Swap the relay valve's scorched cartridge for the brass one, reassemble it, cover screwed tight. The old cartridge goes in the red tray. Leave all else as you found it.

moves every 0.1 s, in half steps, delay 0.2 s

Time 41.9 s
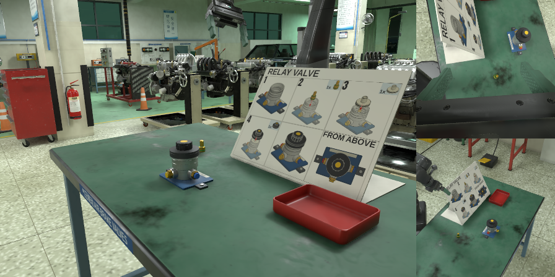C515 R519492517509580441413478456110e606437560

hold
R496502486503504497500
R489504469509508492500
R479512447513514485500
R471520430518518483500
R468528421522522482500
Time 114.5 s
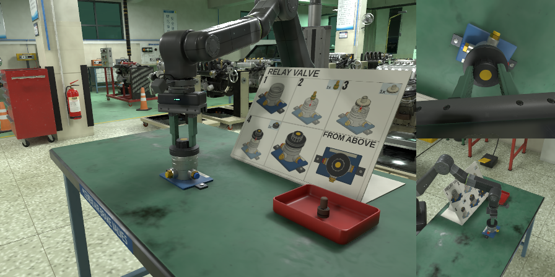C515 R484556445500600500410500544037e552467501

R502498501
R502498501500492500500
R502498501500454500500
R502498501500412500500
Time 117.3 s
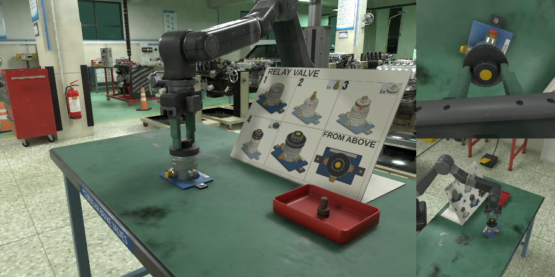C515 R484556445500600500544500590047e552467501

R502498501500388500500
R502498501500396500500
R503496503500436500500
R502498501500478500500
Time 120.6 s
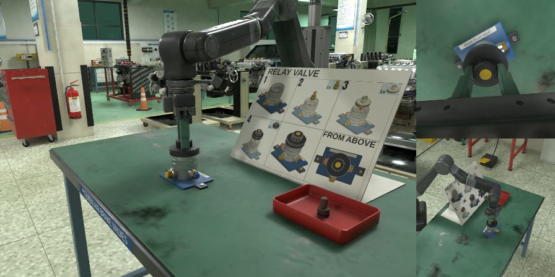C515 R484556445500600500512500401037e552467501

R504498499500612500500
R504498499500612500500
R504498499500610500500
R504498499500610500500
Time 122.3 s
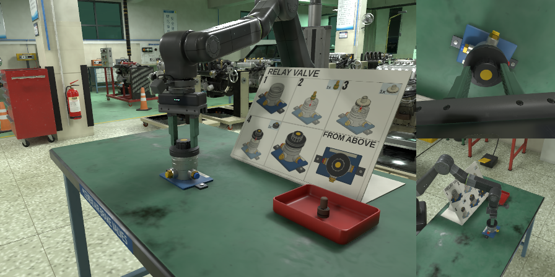C515 R484556445500600500411500546046e552467501

R502498501500390500500
R502500501500390500500
R502498501500388500500
R501498503500388500500
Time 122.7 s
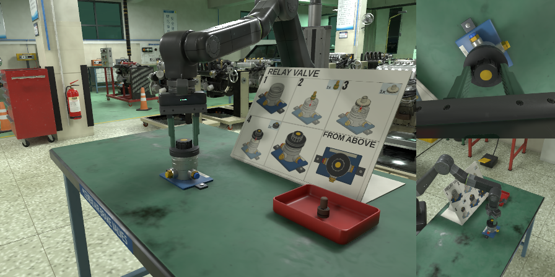C515 R484556444500600500404500473046e552467501

R501498503500390500500
R502498501500390500500
R502498501500388500500
R504498501500388500500
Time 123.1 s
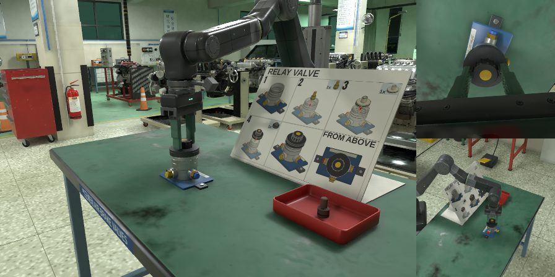C515 R484556445500600500456500410046e552467501

R503498503500390500500
R502498501500390500500
R502498501500390500500
R502498501500388500500
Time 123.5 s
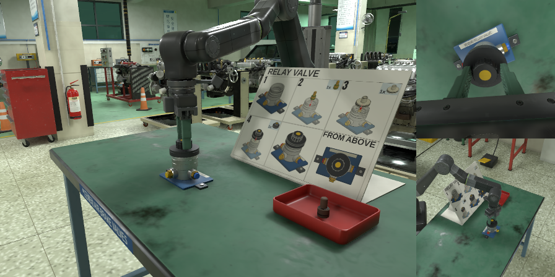C515 R484556445500600500537500407046e552467501

R503498503499388502500
R501498503499390502500
R502496501500390500500
R502498501500388500500
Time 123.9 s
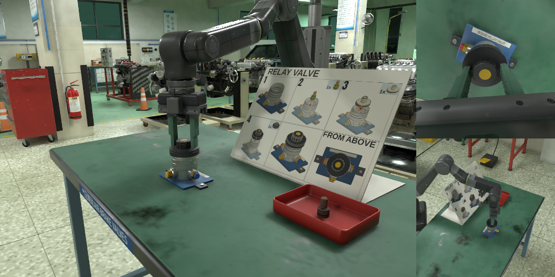C515 R484556445500600500594500466046e552467501

R502498501500388500500
R501498503499390502500
R502498501499390502500
R504498501500390500500
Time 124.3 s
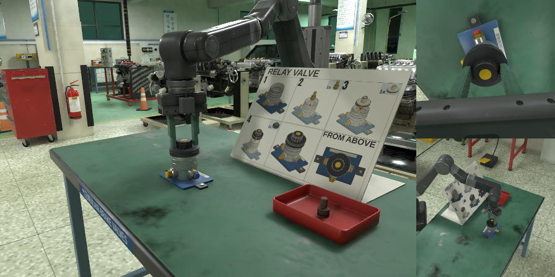C515 R484556445500600500588500547046e552467501

R502498501500388500500
R501498503499388502500
R501498503499390502500
R504498501500390500500
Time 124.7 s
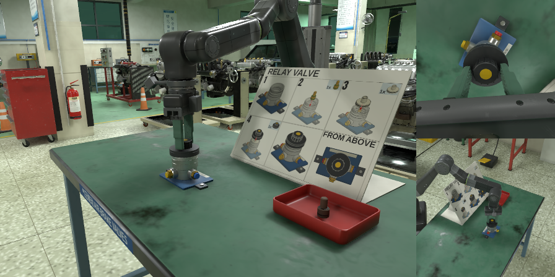C515 R484556444500600500525500597046e552467501

R502498501500396500500
R502498501499436502500
R502498501499478502500
R504498501500496500500
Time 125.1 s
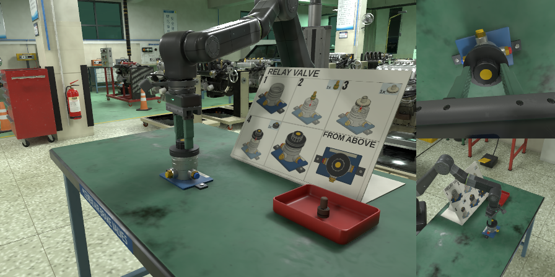C515 R484556445500600500447500585046e552467501

R502498501500500500460
R502498501500500500460
R502498501500500500460
hold
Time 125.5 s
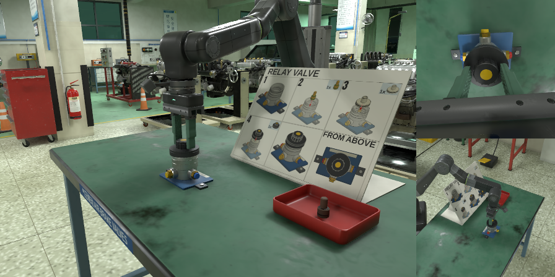C515 R484556445500600500438500579046e552467501

R502498501500500500490
R502498501500500500490
R502498501500508500490
R504498501500548500500
R504498501500588500500
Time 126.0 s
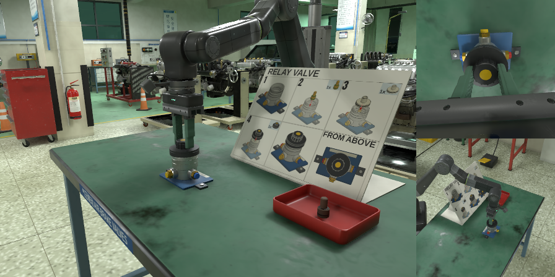C515 R484556445500600500438500579037e552467501

R504498501500606500500
R504498501500610500500
R504498501500612500500
R504498501500612500500
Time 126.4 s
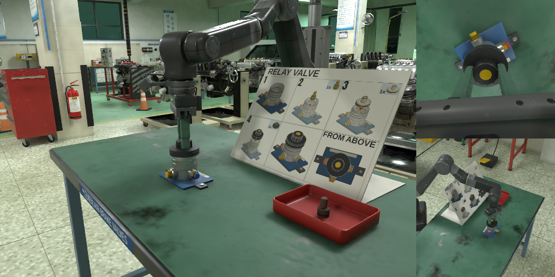C515 R484556445500600500488500599037e552467501

R504498501500610500500
R504498501498610499500
R504498501498612499500
R504498501500612500500
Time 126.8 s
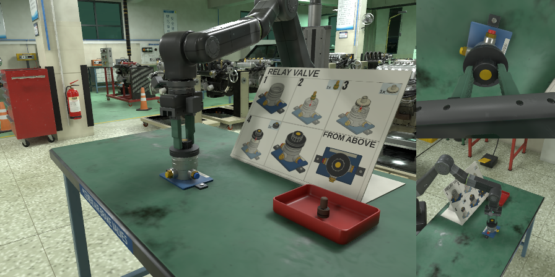C515 R484556445500600500566500575037e552467501

R504498501500610500500
R504498501500610500500
R504498501500612500500
R504498501500612500500
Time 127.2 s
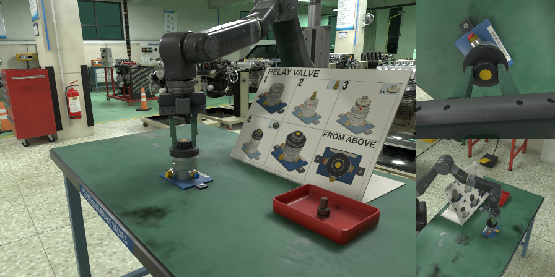C515 R484557445500600500600500502037e552467501

R504498501500612500500
R504498501500610500500
R504498501500610500500
R504498501500612500500
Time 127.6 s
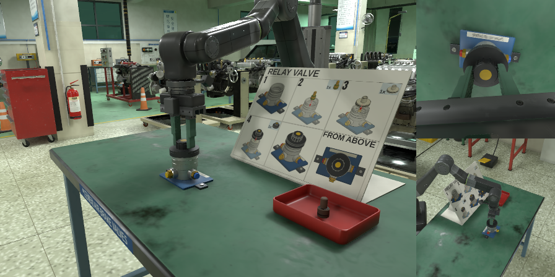C515 R484557445500600500568500427037e552467501

R504498501500612500500
R504498501500610500500
R504498499500610500500
R504498499500612500500
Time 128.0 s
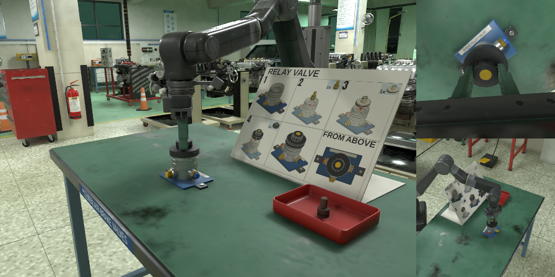C515 R484557445500600500491500400037e552467501

R504498499500612500500
R504496501500610500500
R504496501500610500500
R504496501500612500500
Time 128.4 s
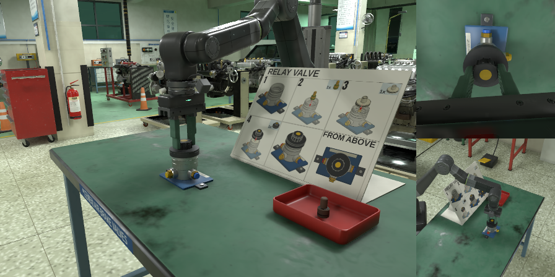C515 R484557445500600500420500440037e552467501

R504496499500612500500
R504496499500602500510
R504496499500564500509
hold
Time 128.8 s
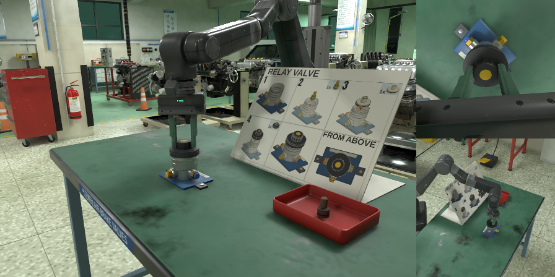C515 R484557445500600500402500519037e552467501

R504496501500504500500
R502498501
hold
hold
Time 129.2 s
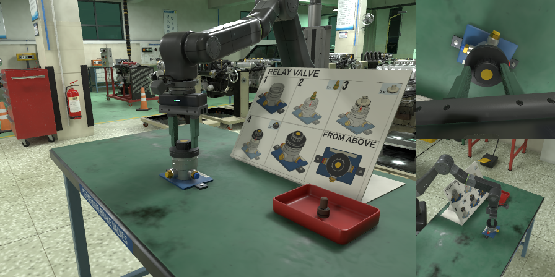C515 R485557444500600500411500546046e552467501

hold
R501498503499452502500
R501498503499406502500
R504496501500390500500
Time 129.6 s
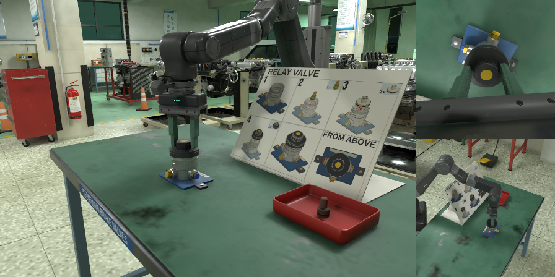C515 R484557444500600500411500546046e552467500

R504498501500390500500
R502498501500390500500
R502498501500390500500
R502498501500388500500
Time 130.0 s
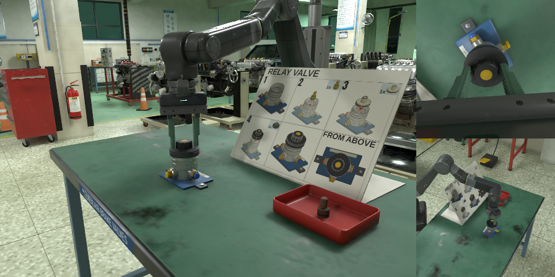C515 R484557445499600500404499472046e552466501

R501498503500388500500
R501498503500390500500
R502498501500390500500
R502498501500388500500
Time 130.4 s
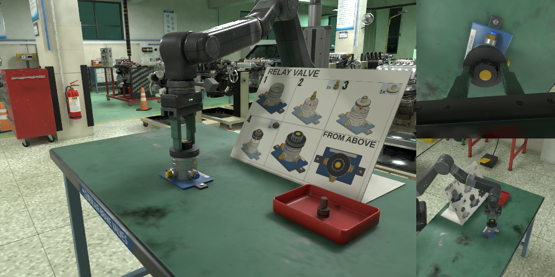C515 R484557445500600499456499410046e552467501

R502498501499388502500
R501498503499390502500
R504496501500390500500
R504498501502390501500
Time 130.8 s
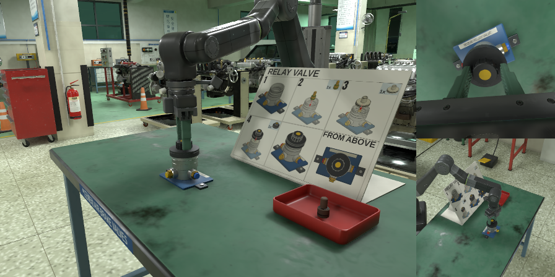C515 R484557444500600499537499407046e552467501

R502498501499388502500
R502498501500388500500
R501498503500390500500
R502498501499390502500
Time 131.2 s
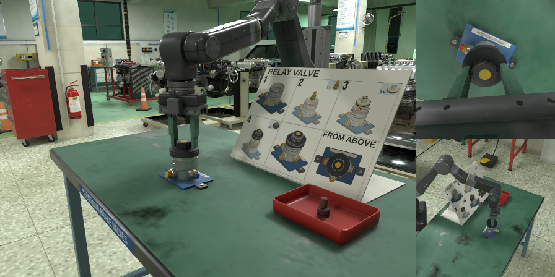C515 R484557444500600500594500466046e552467501

R501498503499388502500
R504498501500388500500
R502498501500390500500
R502498501499390502500
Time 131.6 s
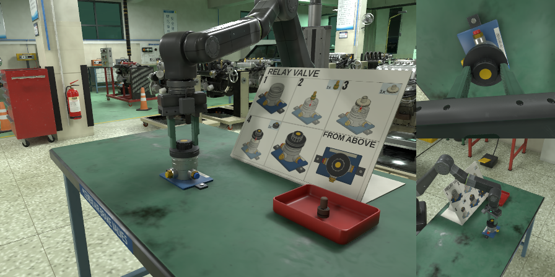C515 R484557445500600500588500547046e552467501

R501498503499390502500
R504498501500388500500
R502498501500396500500
R502498501499436502500
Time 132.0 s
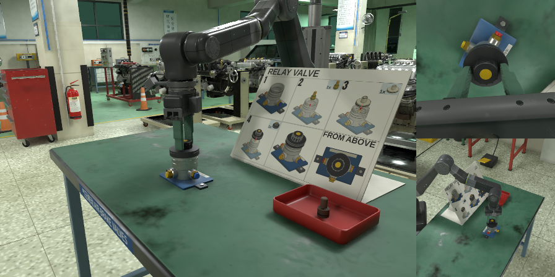C515 R484557445500600500525500597046e552467501

R501498503499478502500
hold
R502498501500500500460
R502498501500500500460
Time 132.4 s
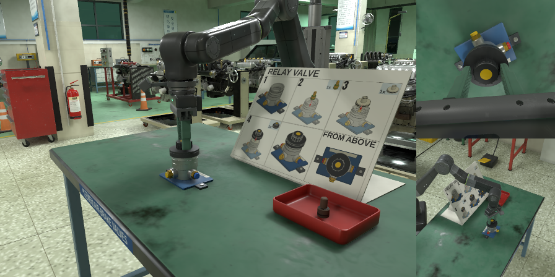C515 R484557445500600500476500597046e552467501

R502498501500500500460
hold
R504498501500500500460
R504498501500500500490
R504498501500508500490
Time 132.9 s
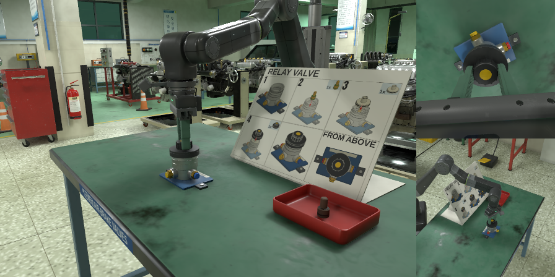C515 R484557445500600500476500597037e552467501

R502498501500546500490
R502498501500588500500
R504498501500608500500
R504498501500610500500
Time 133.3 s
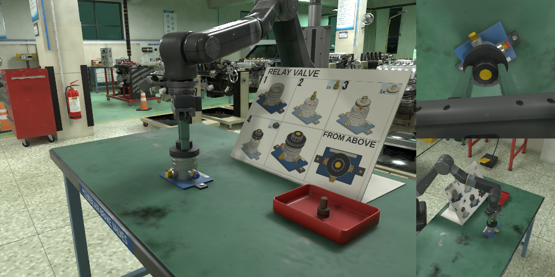C515 R484557445500600500490500599037e552467501

R504498501500610500500
R504498501500612500500
R504498501500612500500
R504498501500612500500
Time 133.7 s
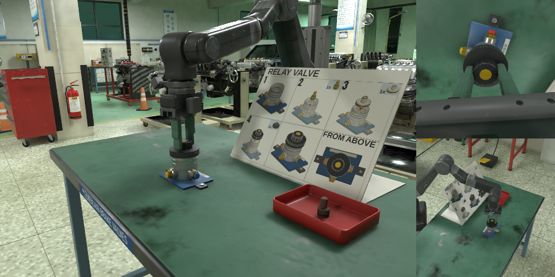C515 R484557445500600500566500575037e552467501

R504498501498610499500
R504498501498610499500
R504498501500612500500
R504498501500612500500
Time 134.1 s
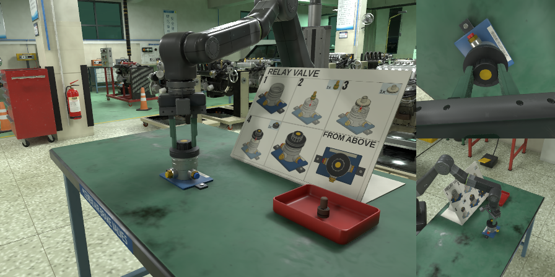C515 R484557445500600500600500502037e552467501

R504498501500610500500
R504498501500610500500
R504498501498612499500
R504498501498612499500
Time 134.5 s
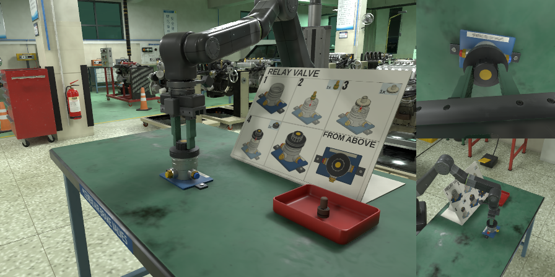C515 R484557445500600500568500427037e552467501

R504498501498610499500
R504496499498610499500
R504496499498612499500
R504496499498612499500
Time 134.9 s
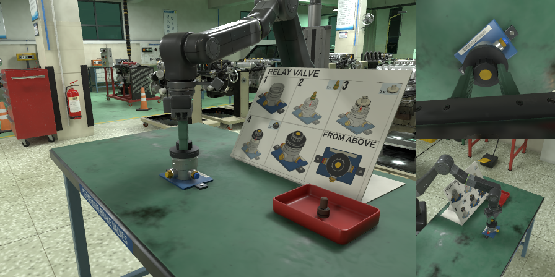C515 R484557445500600500492500400037e552467501

R504496499498610499500
R504496501498610499500
R504496501498612499500
R504496501498608499500
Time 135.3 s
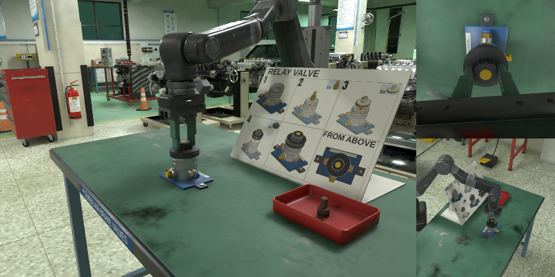C515 R484557445500600500420500440037e552467501

R504496499500588500500
R504496499500568500500
R504496499499558502500
R504496501500554500500
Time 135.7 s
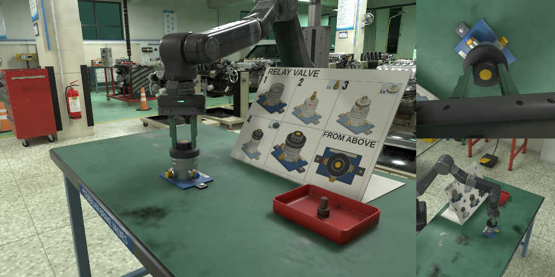C515 R484557445500600500401500511037e552467501

R504496501500536500500
hold
hold
hold
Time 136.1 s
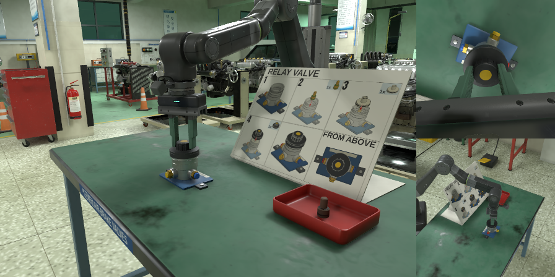C515 R484557445500600500410500544037e552467500

R504498501500502500517
hold
hold
hold
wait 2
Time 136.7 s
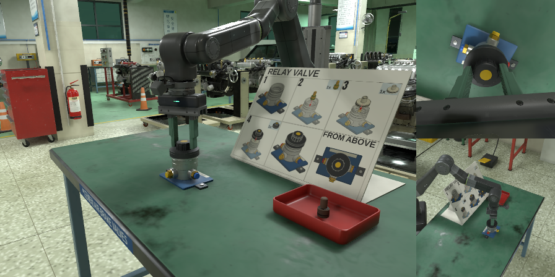C515 R484557445500600500411500545053e552467500

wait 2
R502474501
R502450501495500503500
R504442501485498508500
R507450504476498511500
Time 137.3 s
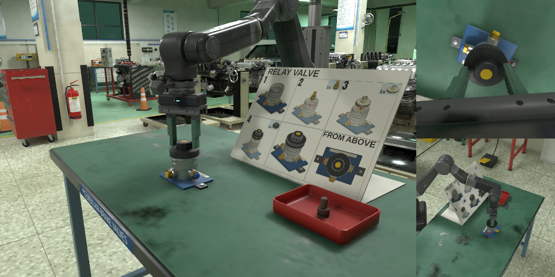C515 R484555444500600500411500546054e552467501

R512454508469498513500
R517458514466496515540
R524462518466496517540
R528466519468496515540
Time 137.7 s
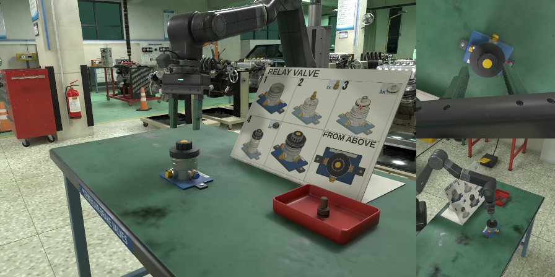C515 R485544445493598484411501545054e558457510

R529470522468496515540
R530472524466496515522
R532472527466496515500
R532472527466498515500
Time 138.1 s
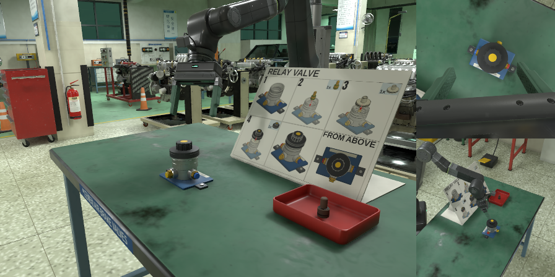C515 R491537449482590460409501542106e569447524

R530472524468498515500
R528472523471496514500
R521476519477496512500
R513482512485498508500
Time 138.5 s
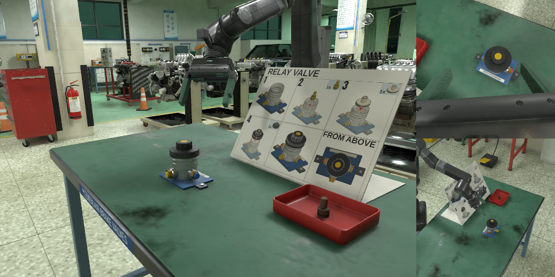C515 R497531454474574438408500539110e578441537

R507492504
R504498501498500499500
hold
hold
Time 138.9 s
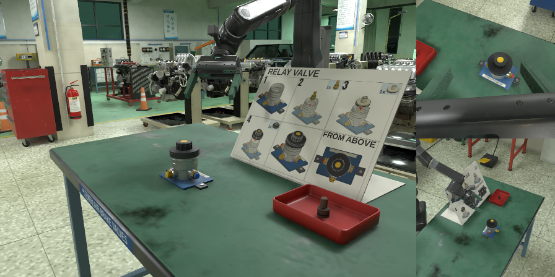C515 R500528457471564429408499538110e583439543

hold
hold
hold
R500500500
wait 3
